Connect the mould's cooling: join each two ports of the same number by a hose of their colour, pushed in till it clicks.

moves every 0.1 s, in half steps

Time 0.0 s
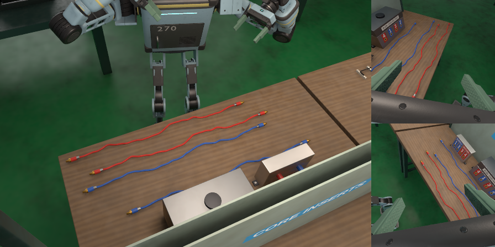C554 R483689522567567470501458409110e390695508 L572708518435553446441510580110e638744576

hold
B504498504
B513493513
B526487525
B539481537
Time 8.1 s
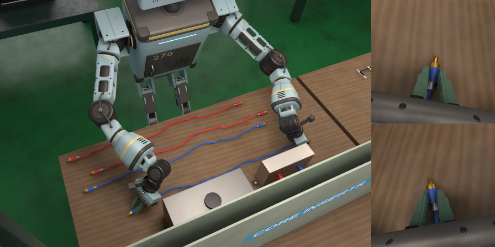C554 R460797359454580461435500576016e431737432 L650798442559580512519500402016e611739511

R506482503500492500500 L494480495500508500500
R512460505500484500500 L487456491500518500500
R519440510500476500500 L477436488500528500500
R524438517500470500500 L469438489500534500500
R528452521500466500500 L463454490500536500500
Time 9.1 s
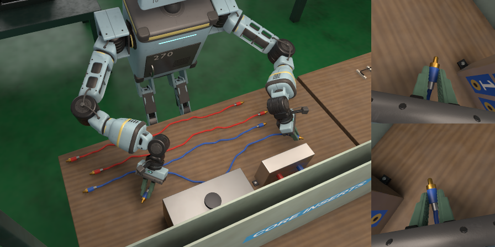C554 R473782369478579443407499536016e415731432 L634783438557580480467500406016e621734524

R533498533500466498500 L450498493500536500500
R533498535502466500500 L450498493500536500500
R533498533502466500500 L452496493500536502500
R533498533500466500500 L450498493500538502500
R533498535500464500500 L450498495500538500500
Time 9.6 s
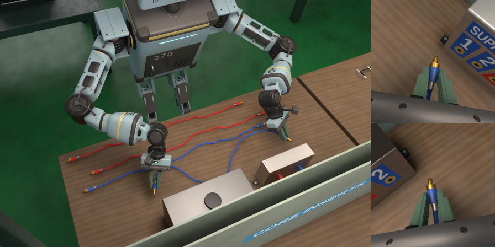C554 R482781378497580439400500505016e410731433 L621782436547580462437500422016e624734529

R535498534500464500500 L450498493500536500500e507492511
R534502526500466498500 L455500489500536500500
R534506518502466498500e494494501 L462504482500536500500
R533516495502468500500e502494498 L477514470500536500500
R533522473500470500500 L494522457500532502500
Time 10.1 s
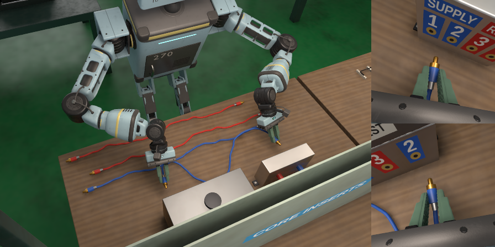C554 R491782382516580442404500473016e408730434 L610783432532580449415500447016e624733530

R528526465500476500500 L507526454500526502500
R519522468500482500500 L512520461500520500500
R508512481 L508512479
hold
hold
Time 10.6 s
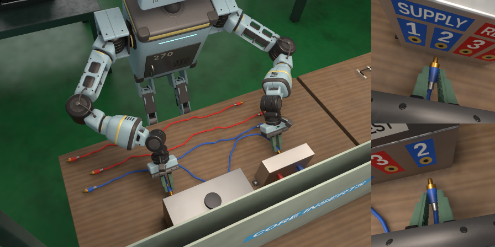C554 R495787376524580444408500461016e411731433 L611788424523580445408500461016e623734527

hold
R507494487 L499500490
R513490471498500500500 L500498478
R516492465 L502496476
R513498469 L506498481
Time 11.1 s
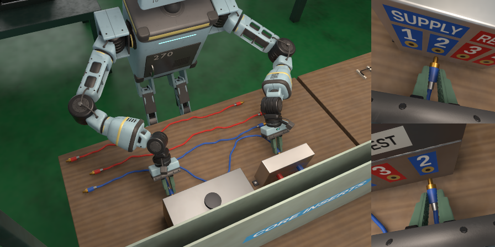C554 R497785371524579444408500461016e414731432 L611787421524581446408500460016e621734525

R510498479 L506500484
R506498484 L505500486
R506500484 L505500486
R508500485 L506500484
hold
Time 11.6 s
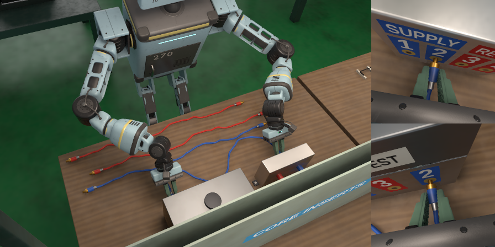C554 R499785367524580444408500461016e418731432 L613787417524581446408500460016e620734522

R503500490
L503502492
hold
hold
R506500484 L507500487
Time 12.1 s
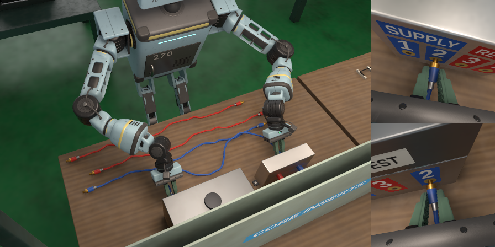C554 R499785367524580444408500461016e418731432 L613787417524581446408500460016e620734521

R508500477 L510500479
R509500473 L513500475
R511498469 L513500473
R512498463 L517500468
R514498459 L518500464
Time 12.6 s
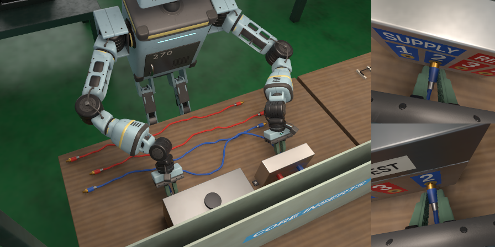C554 R500785366523581446408500461016e421731431 L614787415523582447408500461016e618734519

R514500459 L517500468
hold
hold
R506500477 L512500479
R504500484 L507500487
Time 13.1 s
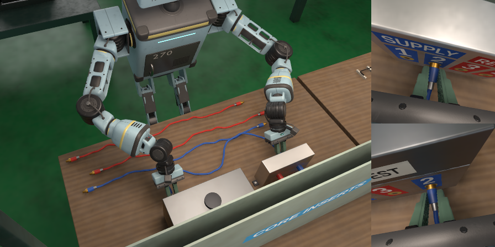C554 R500785365523581446408500461016e421731431 L614787415523582447408500461016e618734518

R501500494e486496501 L502500496
R498500502e486496501 L500502502e509496511
R498500504 L498500504
hold
hold
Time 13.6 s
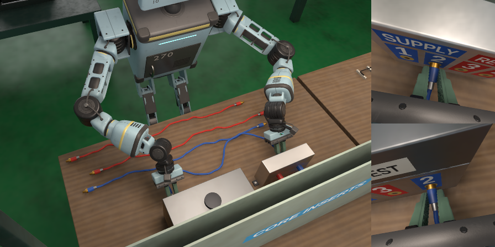C554 R500785365524579444408500461016e419730431 L614787415524580445408500460016e620734520

R498498504500500500517 L498500504500500500517
hold
hold
hold
R500498500 L500500500
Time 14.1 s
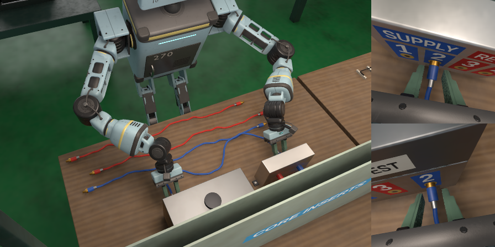C554 R500785366524579444408500461033e418730431 L613787416524580445408500460033e620734521

R495486512 L497486510
R488470523500502500500 L492472523
R471460533500510500500 L486462539500492500500
R456462536500520500504 L485464547500480500504
R445476525500528500500 L487474545500472500500
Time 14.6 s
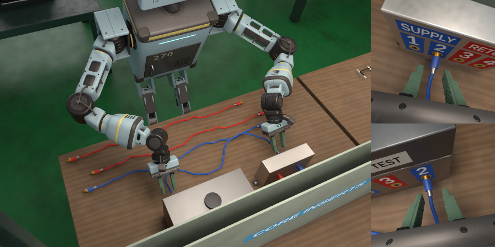C554 R494778372520579442405500467037e412728432 L611780423527580447411500454037e623732525

R438494512500534500503 L492490539500466502503
R437504508502538500500 L494500536502464502500
R439504508500540498503e479496506 L495502534502464500503
R439502510500540500500 L495502534502464500500
R437502510500538500503 L495504534500464500503
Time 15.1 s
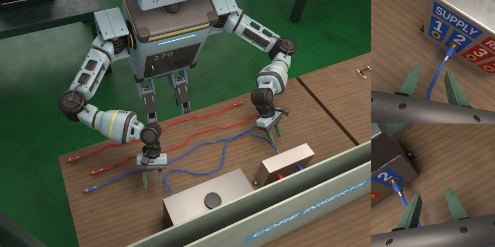C554 R477777375500579439400501501043e405727434 L609779433542581459430500428043e622733525

R437504510502538500500 L495502534500464500500
R437504510502538500503 L494502536502464502503
R439502510500538500500 L495502534502464502500
R439502510500538500503 L494504536502464500503e491502487
R438504512502538500500 L494504536500464500500e493492487
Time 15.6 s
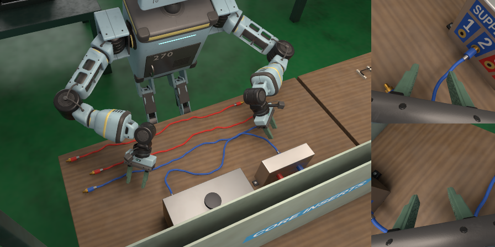C554 R461778378479580444407501536052e400728436 L608780443553581475458499409052e620735522

R438502512502538500503 L492502535500464500503e495486485
R438504512500538500500 L492504535502464502500e498486484
R438504512500538500503 L492502535502464502503e498486484
R438502514500538500500 L492502535502464500500e497484486
R438500514500540502503 L492500535500464500503e495484487
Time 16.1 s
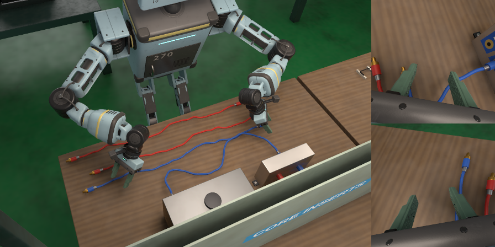C554 R444779381461580455425501566058e395728439 L606780452558582494490499400058e619732519

R440504514502540502500 L492502535500462500500e497486490
R440502512502538500503 L491502533502462502503e497486490
R438504514500538500500 L490504535502464502500e499488490
R442502514500538500500 L490500535500466500500e501484494
R448504513502532500500 L491502531500470500500e501484494
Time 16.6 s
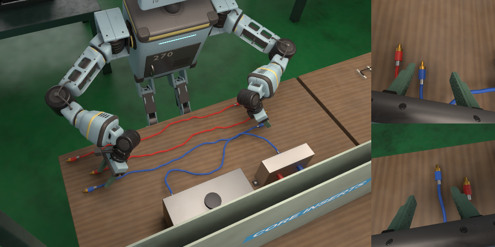C554 R428780385448581472454500589064e391728441 L604781462556582514524500403064e619728517

R461500508500526500500 L494500521500474502500e501482494
R477504506500514500500 L495504514502484502500e500492496
hold
hold
hold
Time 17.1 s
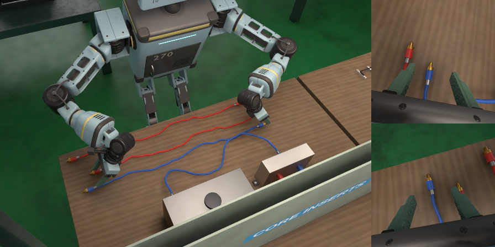C554 R422780387445581479464500593064e390728442 L603781465553582520536500407064e619726516

R489516491500498500465 L500520502500498500465e498498498
R476532483 L498540502500496500500e495496491
R466548478500496502500 L498552502500494500500e493494487
R466554476 L498554502500494500500e491502487
R474550481500496500500 L500548502e493510493
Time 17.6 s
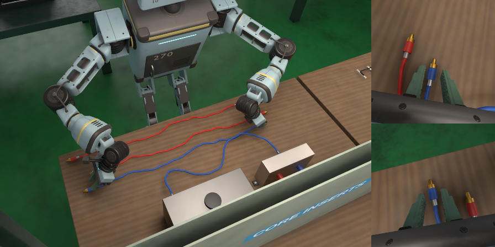C554 R415791382445580478462500593029e389730443 L602792466553582523540500408029e618725514

R485542490 L504540502
R492534495 L506530503
R496526500 L504524502
R498514500
L500504500
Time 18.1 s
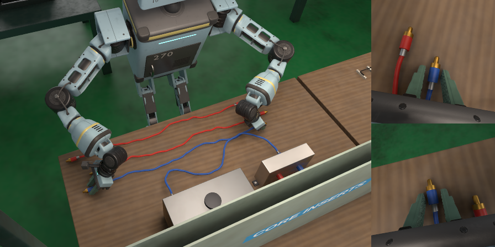C554 R414797381445581477461500592029e389733444 L603798466553582523540500408029e617728514

hold
R500502500500500500471 L500502500500500500471
hold
R498502500502500500500
hold
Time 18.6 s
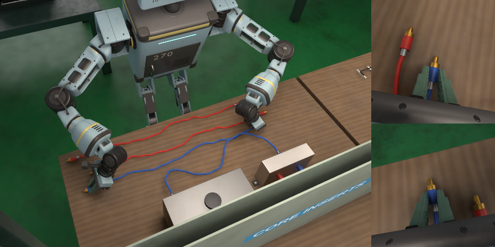C554 R414797381446581477461500592016e389733444 L603798466553582523540500408016e617728514

hold
hold
R516486502500492500500 L505480492500508500500
R534466501500484500500 L510460485500518500500
R550446501500478500500 L512444479500528500500
R560442502500472500500 L514446479500532500500
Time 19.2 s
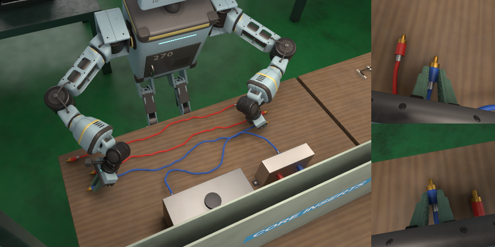C554 R420791381448581471452500588016e389731443 L605792463555582517528500404016e619724515

R574450505500468500500 L514456477500534500500
R584460508500466500500 L514470477500536500500
R593474513500466500500e530494481 L512480477500536500500
R599486516500464500500e536498480 L512484479498534500500
R603494516500464500500e542504478 L514488477498534500500
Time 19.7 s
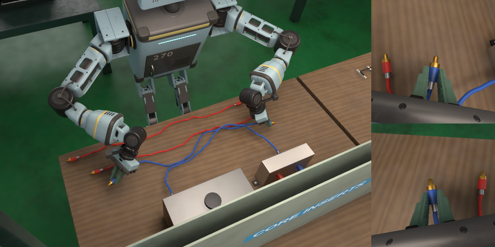C554 R443782384459580456427500568016e395729439 L608783458557582498496500400016e622718519

R603496518500464500500 L514492477500536500500
R603494518500464500500 L514494479500536500500
R601494518500464498500 L512492479500534500500e512484521
R601494518500466498500 L512494479500534500500e510484519
R603494518500466500500 L510496477500534502500
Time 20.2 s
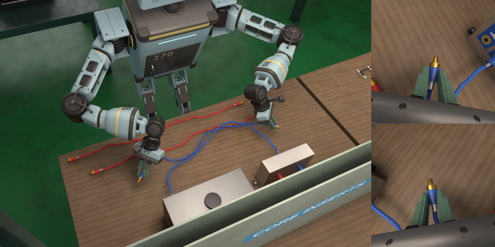C554 R470780388476580445409500541016e408731434 L612781452554582480464500407016e625715524

R605496519500464500500 L512496479500534502500
R604494521500464500500 L512494479498536500500
R600494520500464500500e558496488 L510496479498536500500
R600494520500464500500e557494490 L510496479500534500500
R602494520500464500500e559496492 L512496477500534500500
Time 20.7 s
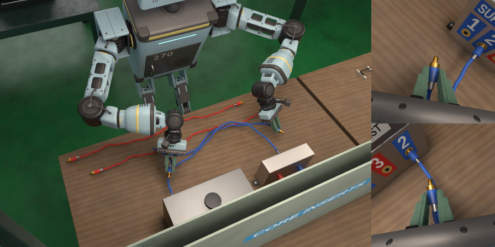C554 R498779394495580440400500508016e424731431 L615781446544582464436500423016e628713530

R602494520500464498500e559498494 L510498477498534500500
R599498516500464498500e557498498 L513502475498534500500
R592502507500464500500 L513504469500536500500
R572512487498466500500 L516510461500534500500
R552526467500468500500 L516520457500532500500
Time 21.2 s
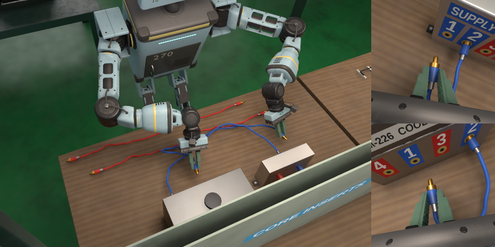C554 R523779396514580442403499476016e438731430 L618782438530582452415500447016e629713533

R532526459500472498500 L514522457500526500500e494502481
R520522464500480498500 L512520463500520500500
R508514479500490500500 L506510479498512500500
R503504494500496500500
hold
